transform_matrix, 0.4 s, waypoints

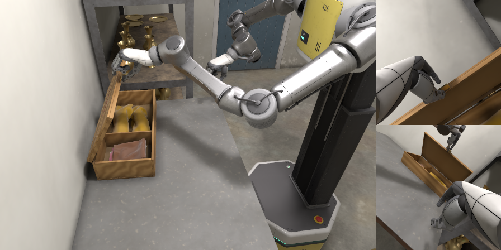R 464 -151 128, 24 5 -97, 95 20 24, 22, tips 14 24 134, 16 77 136, 7 47 80, -11 43 72. L 849 23 292, 59 -8 -80, -80 11 -59, 10, tips 15 -32 134, 16 -69 135, 7 -47 79, -11 -43 71. Base. Camera 710 924 742, -9 -78 -61, -99 12 0
right matrix: -0.209 0.948 0.239 0.464 0.978 0.202 0.052 -0.151 0.001 0.244 -0.970 0.128; gripper: 0.022; thumb: 0.014 0.024 0.134; index: 0.016 0.077 0.136; middle: 0.007 0.047 0.080; ring: -0.011 0.043 0.072
left matrix: -0.133 -0.798 0.588 0.849 -0.991 0.105 -0.081 0.023 0.003 -0.594 -0.804 0.292; gripper: 0.010; thumb: 0.015 -0.032 0.134; index: 0.016 -0.069 0.135; middle: 0.007 -0.047 0.079; ring: -0.011 -0.043 0.071
base: 0.000 0.000 0.000

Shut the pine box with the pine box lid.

right matrix: -0.208 0.951 0.227 0.463 0.978 0.200 0.057 -0.151 0.009 0.234 -0.972 0.128; thumb: 0.015 0.024 0.134; middle: 0.007 0.046 0.080; ring: -0.011 0.044 0.071
left matrix: -0.132 -0.798 0.588 0.832 -0.991 0.105 -0.081 0.024 0.003 -0.594 -0.805 0.280; gripper: 0.009; thumb: 0.016 -0.033 0.134; index: 0.016 -0.069 0.136; ring: -0.011 -0.044 0.071
base: 0.001 0.000 0.000
